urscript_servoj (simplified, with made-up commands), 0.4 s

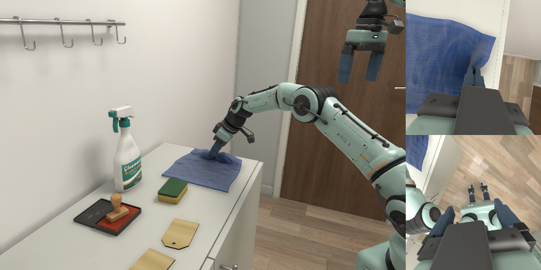R joints -62 22 -19 64 -12 104 41, 296 27 375, 0 0 -100, 0 -100 0, 94. L joints -9 54 -26 53 -19 44 48, 630 302 44, 38 29 -88, 68 -73 5, 5. Torso joints 324. Camera -277 728 500, 86 -36 -36, -38 -93 2
right: servoj([-1.0796, 0.3904, -0.3332, 1.1148, -0.2016, 1.8212, 0.7078])
right: rq_move(0)
left: servoj([-0.1562, 0.9461, -0.4531, 0.9315, -0.3265, 0.7746, 0.8436])
left: rq_move(242)
set_torso([0.324])

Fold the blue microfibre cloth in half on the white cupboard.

left: servoj([-0.0337, 0.6333, -0.3272, 1.2915, -0.2305, 0.5185, 0.6982])
left: rq_move(238)
